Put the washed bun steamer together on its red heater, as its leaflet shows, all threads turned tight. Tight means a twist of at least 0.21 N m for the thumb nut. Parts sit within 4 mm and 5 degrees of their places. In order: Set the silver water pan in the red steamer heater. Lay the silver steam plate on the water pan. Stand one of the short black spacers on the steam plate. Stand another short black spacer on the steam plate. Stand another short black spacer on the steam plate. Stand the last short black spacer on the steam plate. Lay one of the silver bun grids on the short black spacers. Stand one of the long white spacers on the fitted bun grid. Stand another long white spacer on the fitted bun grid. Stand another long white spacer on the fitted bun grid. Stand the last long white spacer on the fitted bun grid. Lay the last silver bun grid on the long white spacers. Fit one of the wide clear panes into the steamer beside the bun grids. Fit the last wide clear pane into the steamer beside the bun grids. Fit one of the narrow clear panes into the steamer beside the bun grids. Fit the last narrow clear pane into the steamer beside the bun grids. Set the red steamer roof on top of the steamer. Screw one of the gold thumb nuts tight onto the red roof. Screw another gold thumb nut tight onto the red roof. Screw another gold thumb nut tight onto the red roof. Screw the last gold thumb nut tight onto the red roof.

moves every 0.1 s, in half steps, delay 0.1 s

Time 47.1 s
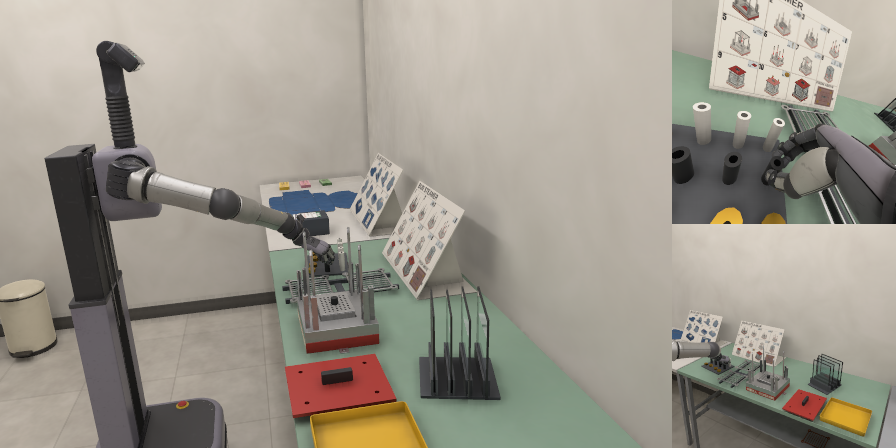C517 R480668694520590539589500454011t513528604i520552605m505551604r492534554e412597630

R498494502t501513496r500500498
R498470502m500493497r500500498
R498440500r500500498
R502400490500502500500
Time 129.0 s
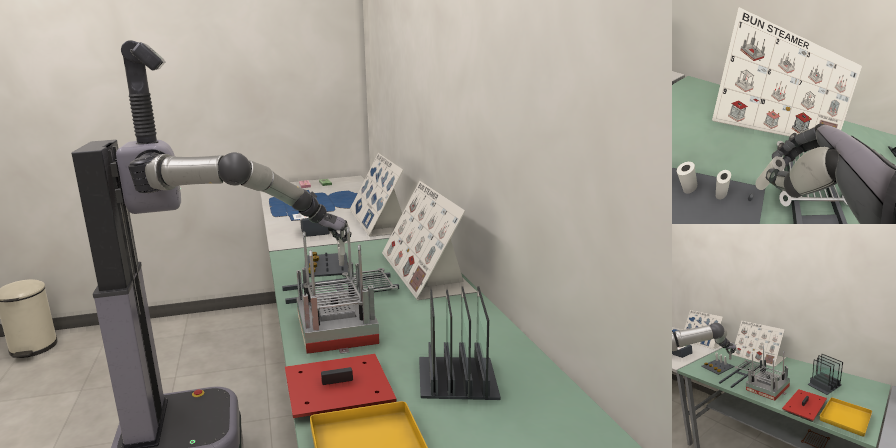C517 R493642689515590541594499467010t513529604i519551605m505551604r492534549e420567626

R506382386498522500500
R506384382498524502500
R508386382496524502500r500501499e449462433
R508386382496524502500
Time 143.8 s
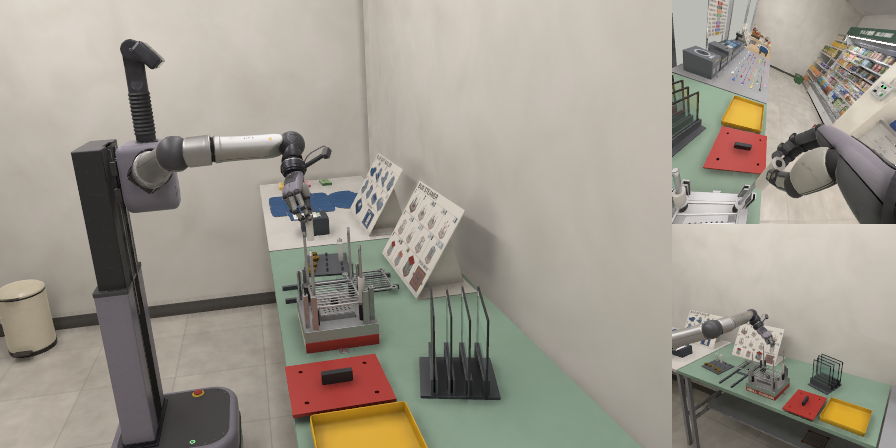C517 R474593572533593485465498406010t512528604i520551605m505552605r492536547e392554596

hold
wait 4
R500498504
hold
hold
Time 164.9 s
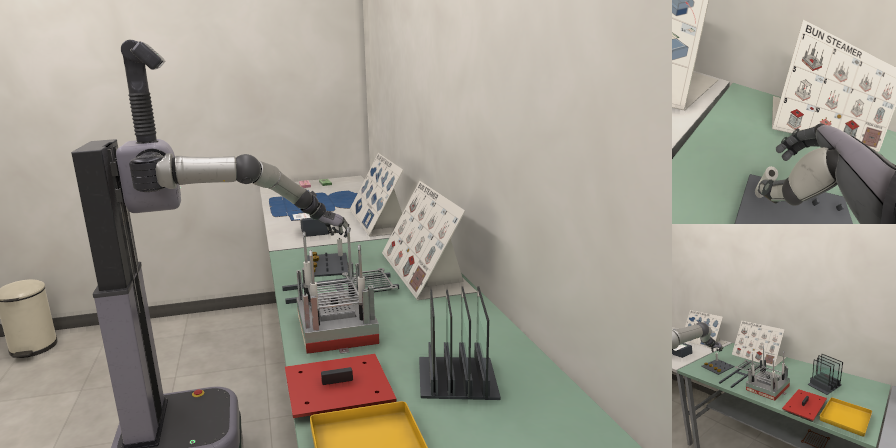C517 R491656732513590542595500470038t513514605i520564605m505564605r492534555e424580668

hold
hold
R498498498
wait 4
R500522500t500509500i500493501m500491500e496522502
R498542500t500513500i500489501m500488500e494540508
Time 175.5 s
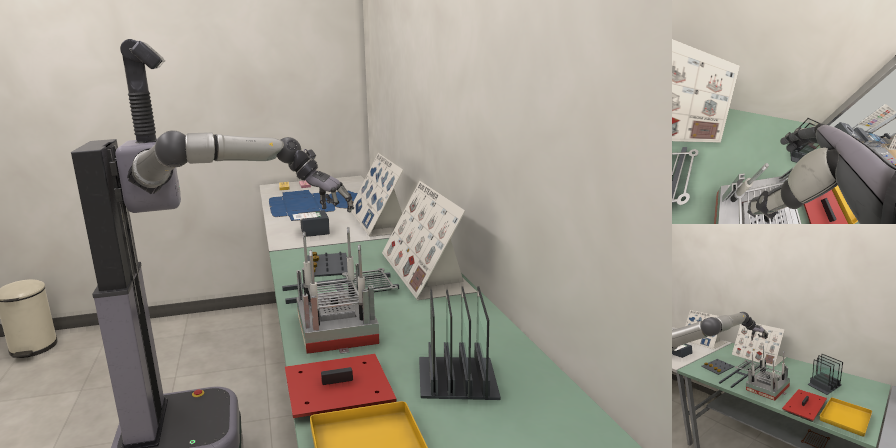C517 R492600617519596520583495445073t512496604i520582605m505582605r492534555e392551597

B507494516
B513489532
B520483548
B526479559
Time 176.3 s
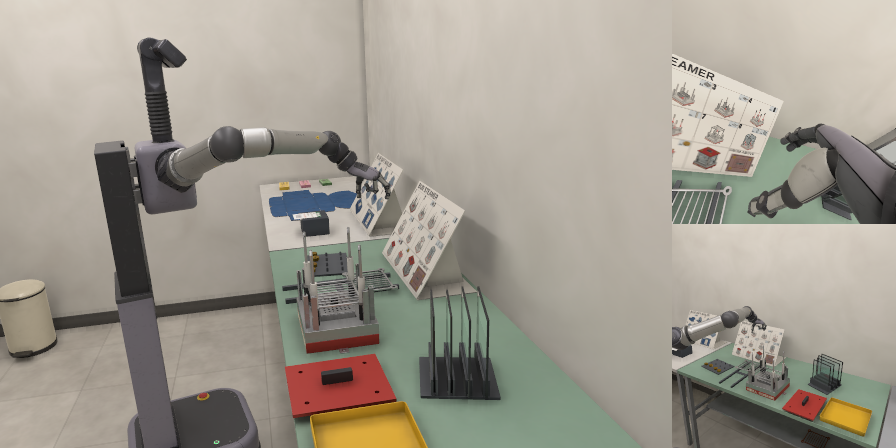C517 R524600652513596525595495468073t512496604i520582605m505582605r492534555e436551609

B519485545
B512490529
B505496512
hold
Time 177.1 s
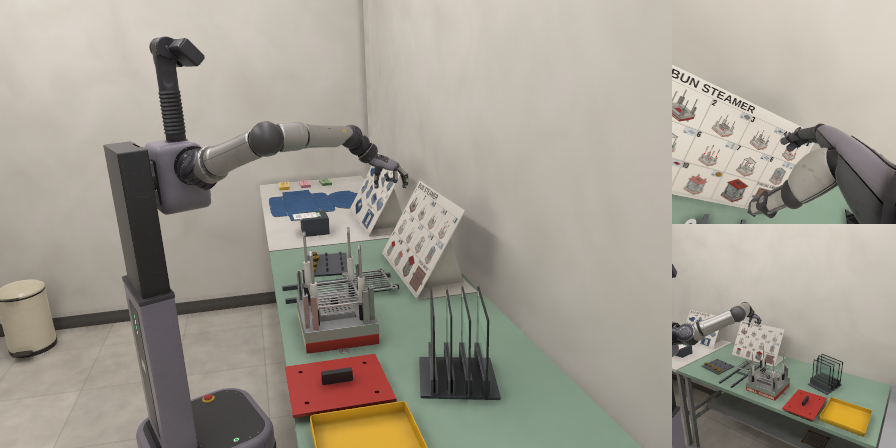C517 R534599670510596526598495479073t512496604i520582605m505582605r492534555e449551615

hold
hold
hold
hold
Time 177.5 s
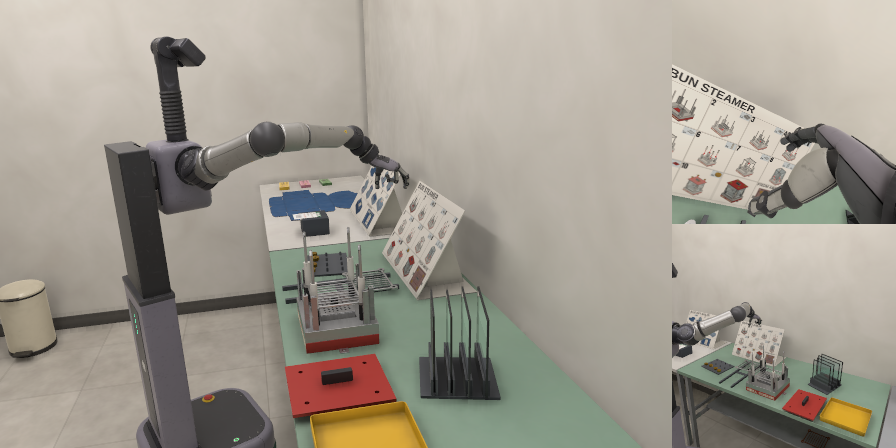C517 R535599670510596526598495479073t512496604i520582605m505582605r492534555e449551615

hold
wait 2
R488524504496514502500
R476552506494530504500
R462592511490552508500
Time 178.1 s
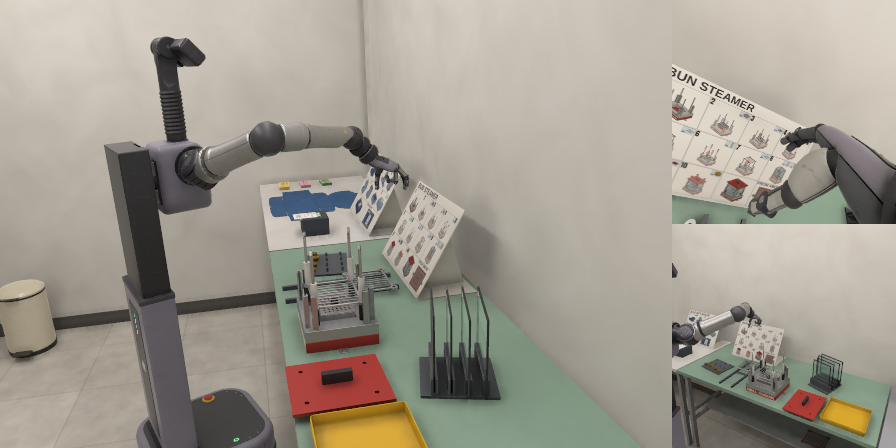C517 R534603670511596524596496474073t512496604i520582605m505582605r492534555e449550616

R452618513486568510500
R446636513484578510500e548504591
R444644515482584510500e554522609
R442648515482584510500
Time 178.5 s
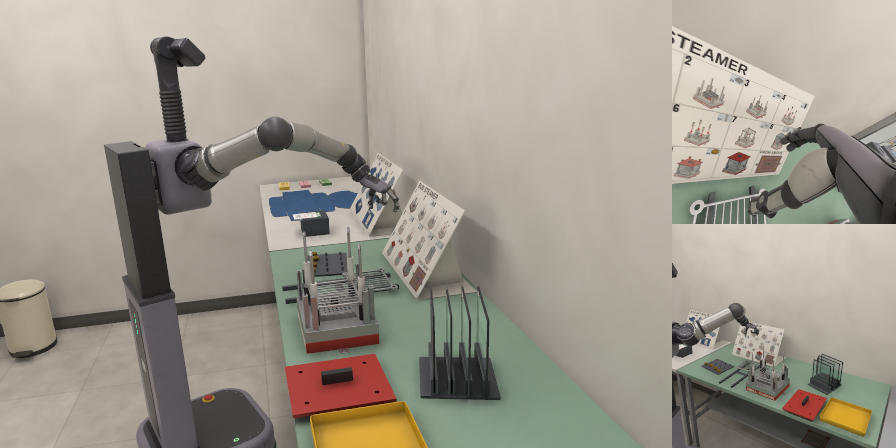C517 R527620671512598514582498443073t512496604i520582605m505582605r492534555e453549625

R442650515482586512500
R442650515482584512500
R442648515484582512500
R448636515486572510500e522612602
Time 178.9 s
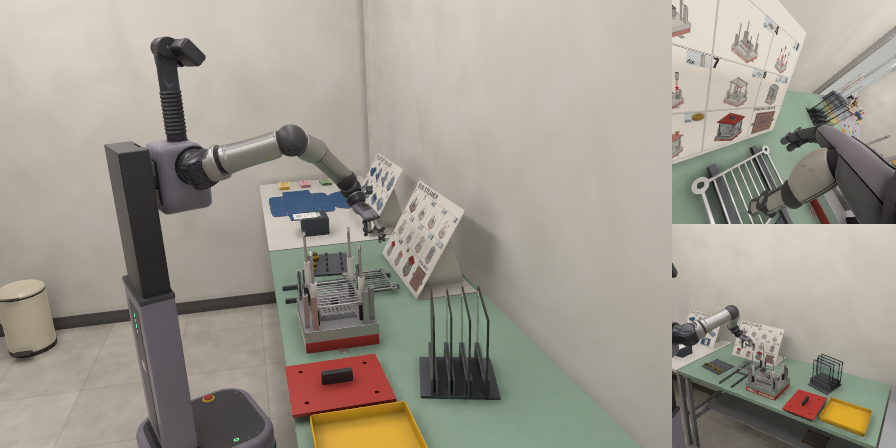C517 R517647673507600498543495410073t512496604i520582605m505582605r492534555e463561650

R458620513490556508500
R472600506492536504500
R482578502496520502500
R490550502
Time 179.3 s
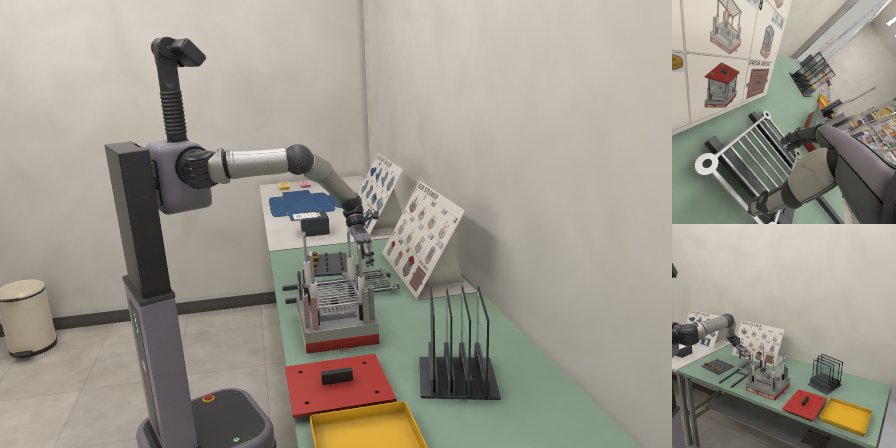C517 R513663674502600492520491402073t512496604i520582605m505582605r492534555e464573659

hold
hold
hold
hold
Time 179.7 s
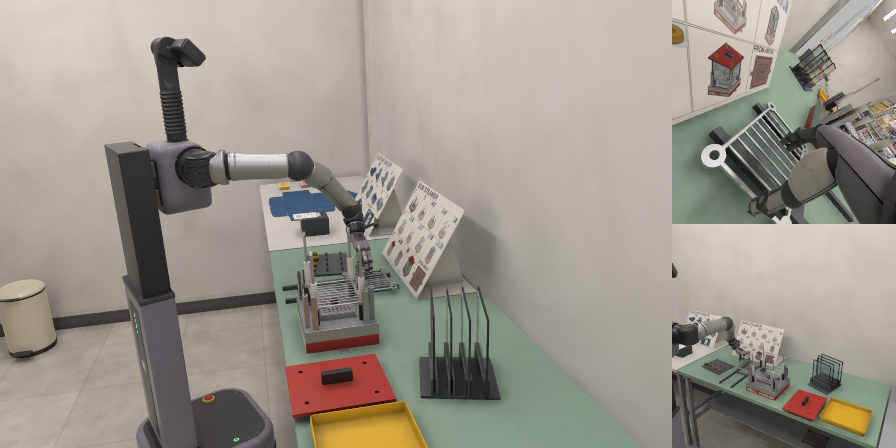C517 R512668674502600491518491402073t512496604i520582605m505582605r492534555e464578662

R500510500
R500520498
R498530498
R498530500
R498530500
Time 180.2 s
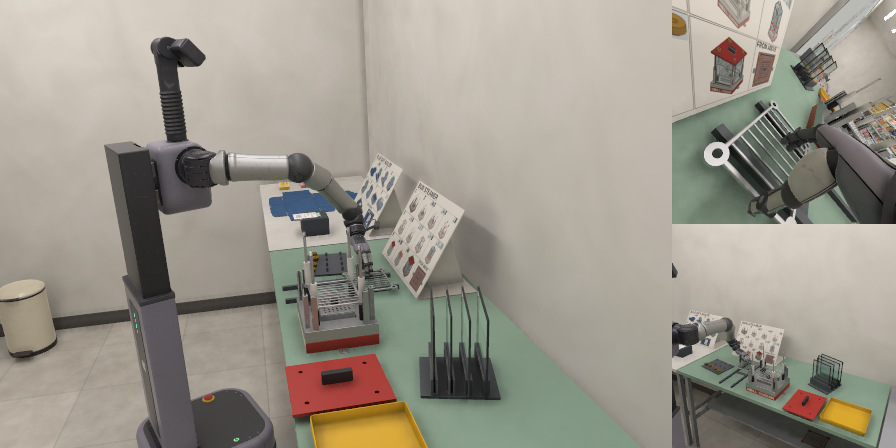C517 R512672674502600491518491402073t512496604i520582605m505582605r492534555e464582663

R498524502
R498516500
R498508502
hold
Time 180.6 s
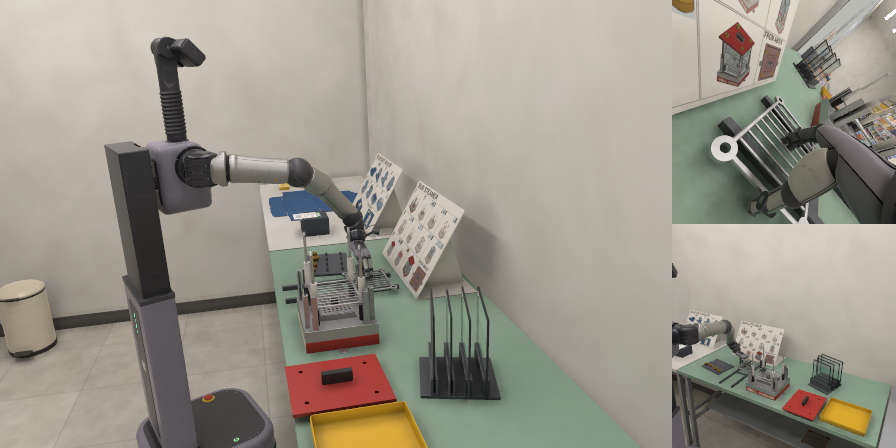C517 R512676674502600491518491402074t512496604i520583605m505582605r492534555e463585665

hold
hold
R498500500t500509500
Rt500503500i500498500m500498500
Rt500510501i500494501m500494500r500500499
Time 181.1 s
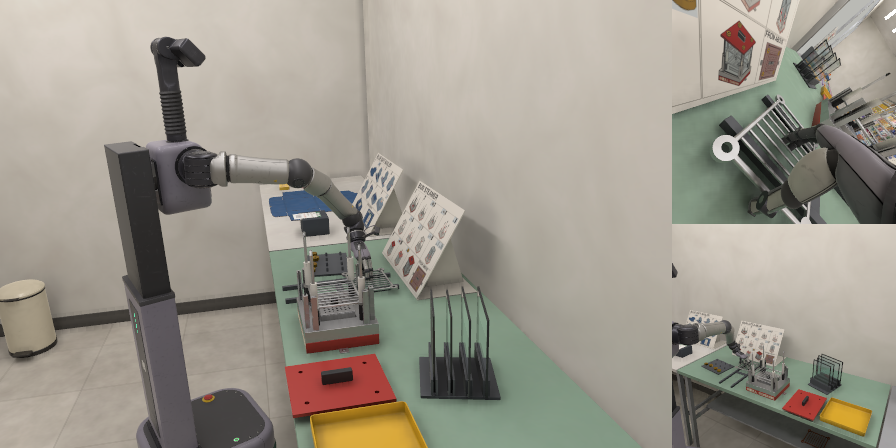C517 R512676674502600491518491402070t512500605i520583605m505582605r492534555e463585665

Rt501518501i499489501m500488500r500500497
Rt501526500i499486502m500486500
hold
R498482500t501527498i499486501m500485499r500500498
R498456500t501526498r500500498
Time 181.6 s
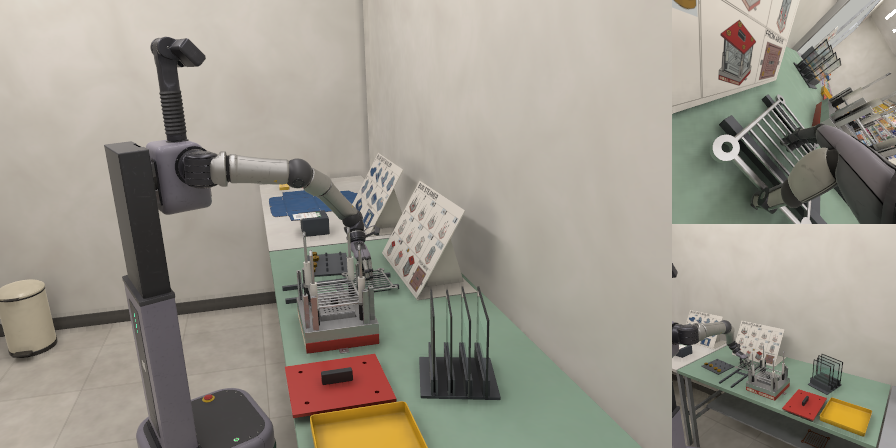C517 R512676674502600491518491402067t513501605i520581606m505581605r492534553e463585665

R496422504500496500500r500500498e507434468
R492394510500488500500r500500498
R482384520500476500500
R476394528500462500500r500500498
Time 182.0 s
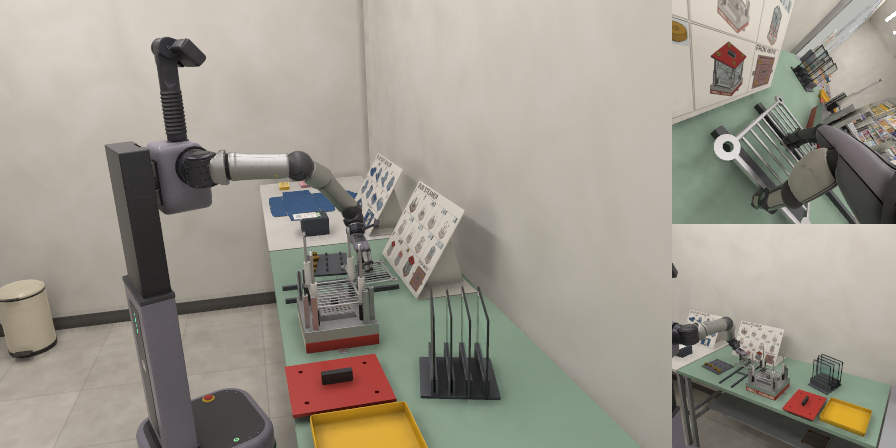C517 R512664675502600492522492403066t513502605i520580606m506580605r492534550e464573660

R471408536500454500500e493418464
R467418541498448500500
R467420543498446500500r500501499
R467420543498446500500
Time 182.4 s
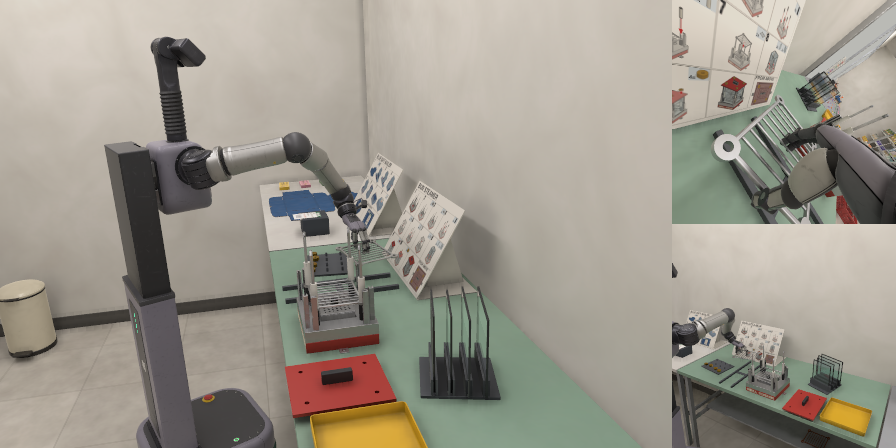C517 R508650681504600493545492411066t513502605i520580606m506580605r492534549e463560655

R467422543500444500500
R465422543500444500500
R465422543500446498500r500501499e480446470
R465422543500446498500
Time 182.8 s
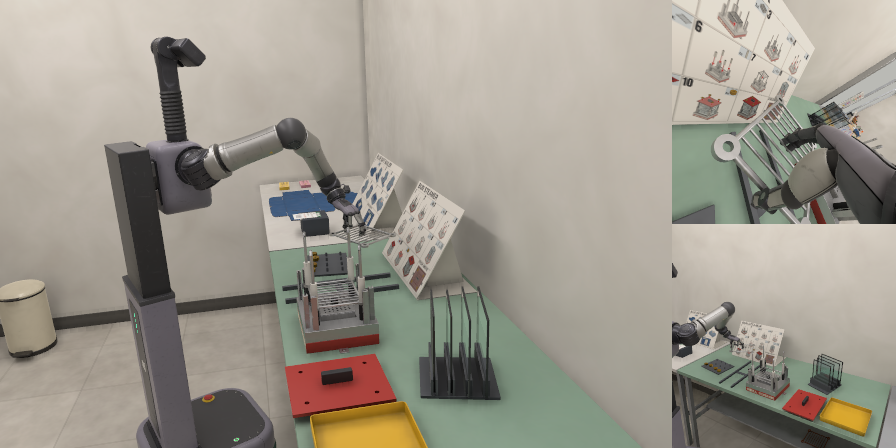C517 R503638687506600494570492429066t513502605i520580606m506580605r492535548e460549650

R467422543500446498500
R467422545498444500500
R467422545498444500500
R467422543498446500500
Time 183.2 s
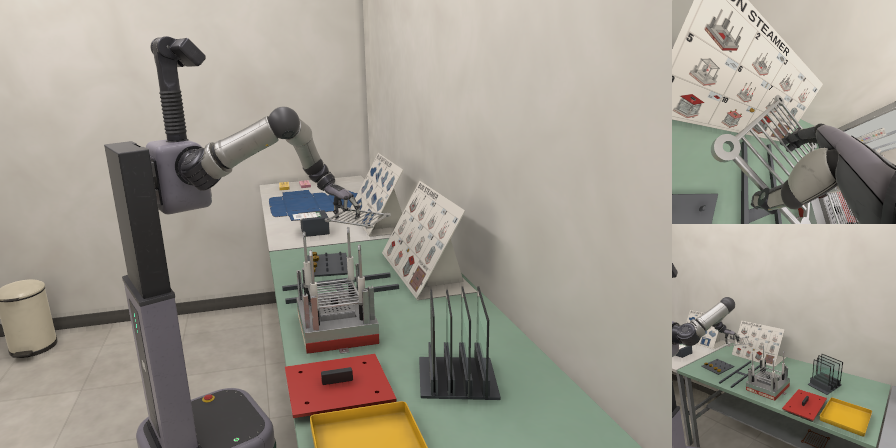C517 R498627693508600496586491450066t513502605i520580606m506580605r492536547e457543646

R467422543500446500500
R467422543500446500500e473472458
R467422543500444498500e475478456
R467422543500444498500
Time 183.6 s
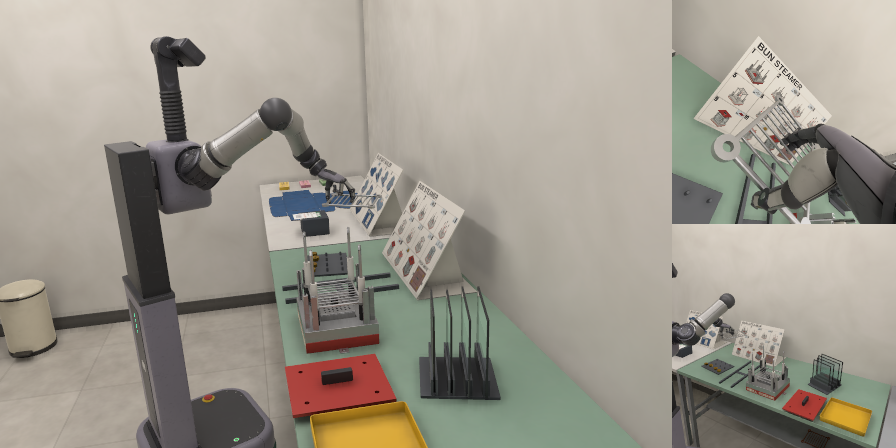C517 R493614701509600498598491482066t513502605i520580606m506580605r492536547e451536639

R469424543500448498500
R471430538500452500500
R478446530500464500500
R486466518500478500500
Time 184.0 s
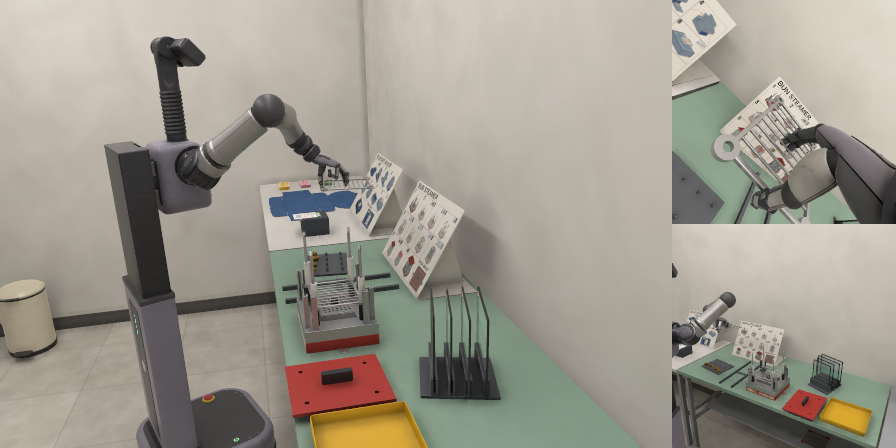C517 R488602707509600501599491510066t513502605i520580606m506580605r492536547e448533634

hold
R496492504500496498500
hold
hold
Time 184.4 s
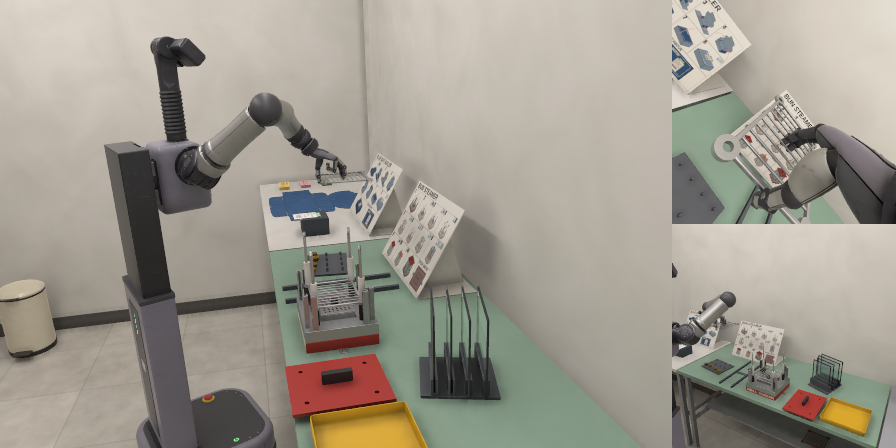C517 R487600709509600502598491517066t513502605i520580606m506580605r492536547e447533633

hold
B499499500
B498495500
B495488500
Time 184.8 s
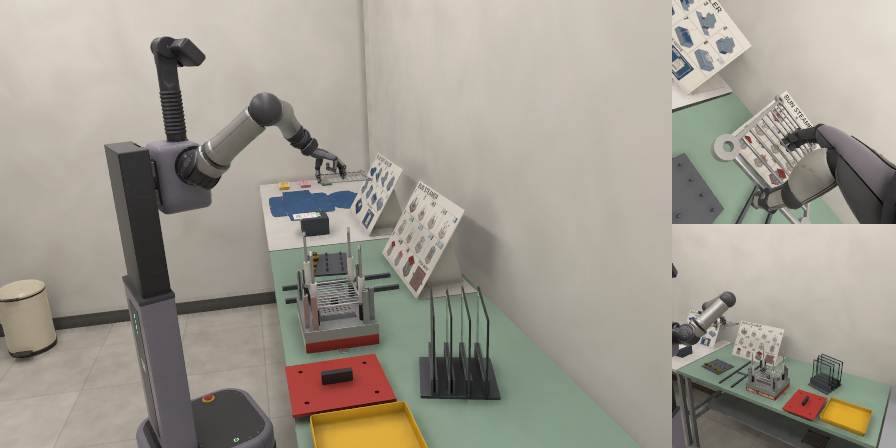C517 R487600708510600501598490517066t513502605i520580606m506580605r492536547e447533632

B493481500
B490474500
B488469499
B485463499
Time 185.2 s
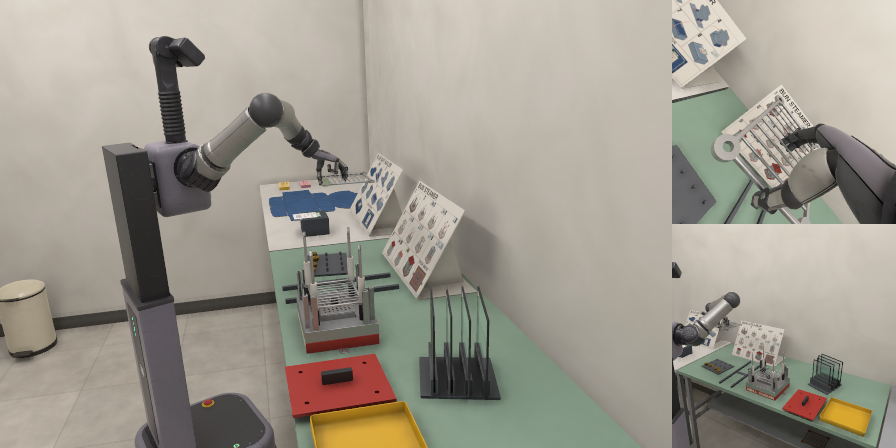C517 R489600697510600501598490517066t513502605i520580606m506580605r492536547e449533621

B484458500
B482453500
B480449500
B478445499
